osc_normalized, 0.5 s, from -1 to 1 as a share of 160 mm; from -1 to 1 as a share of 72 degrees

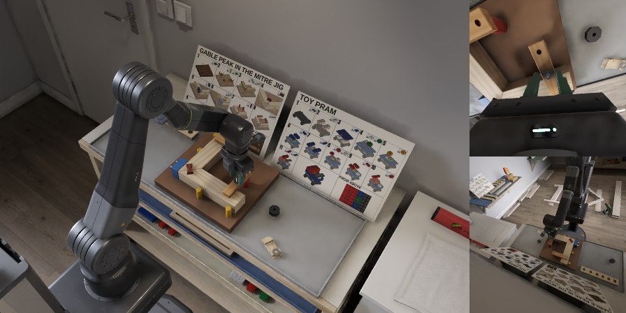R 527 -105 126, 0 0 -100, -27 -96 0, 34. Base. Camera -173 -611 1226, 53 39 -75, 59 -80 0

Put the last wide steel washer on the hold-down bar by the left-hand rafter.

[-0.097, -0.209, 0.198, -0.001, 0.001, -0.026, 0.10, 0.000, 0.000, 0.000]
